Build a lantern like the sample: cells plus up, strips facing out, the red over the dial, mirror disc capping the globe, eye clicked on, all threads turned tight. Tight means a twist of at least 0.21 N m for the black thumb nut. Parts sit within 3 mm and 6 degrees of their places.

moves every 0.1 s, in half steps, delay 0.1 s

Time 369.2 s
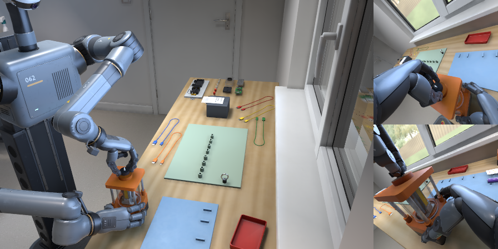C529 R448687441510550586599500489093t517491622i528600624m506600625r483599622e335637413 L449653447501600500419501441023t516472622i525433624m506433623r487460563e450577515

Ri502480502r497496500 L503500501501540502500r500500497
Ri502480502r497497500 L503500501498568501500
Ri502480502r497496501 L503502501498592501500t503471489r500499497
Ri502481502r497495501 L503502501501606502500e540472569
Ri502481502r497495501 L500502500501610502500
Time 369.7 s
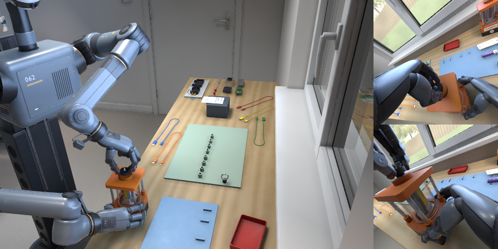C529 R448687441510550586599500489093t517491622i528600624m506600625r483599622e336636413 L449653447500600500400500493023t517473623i525434624m506434624r487459559e455573522

Ri502481502r497496501 L500502500501610502500m500512495r500499498e537480582
Ri502481502r497496501 L500502500499610503500
Ri502481502r497496501 L500502500499610503500e533498586
Ri502481502r497496500 L500502500499610503500
Ri502481502r497497500 L500504500499604503500t502472490i499513496r500499500e512490556
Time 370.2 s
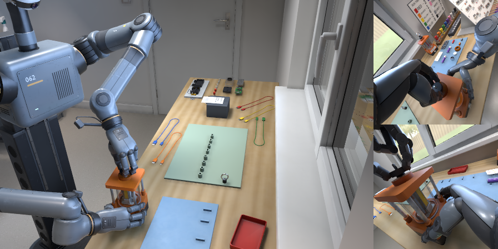C529 R448687441510550586599500489093t517491622i528600624m506600625r483599622e336636413 L449653447500600501441500581023t517473623i525434624m506434624r486458556e464569543

Rt499526503i502481502r497496500 L498504501499594503500e494470525
Ri502481502r497496501 L498504501499584503500e474442493
Ri502481502r497495501 L502504499499566503500e465440473
Ri502481502r497495501 L504502498498550501500e479470479
Ri502481502r497496501 L503502496500542500500e512524503
